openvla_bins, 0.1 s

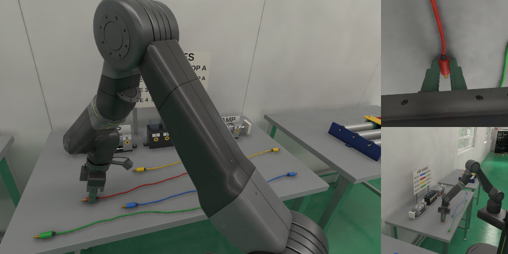R -320 228 706, -31 87 37, 33 47 -82, 15. Base. Camera 1423, 7 -88 -47

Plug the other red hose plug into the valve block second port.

130 120 126 128 133 130 0 128 128 128
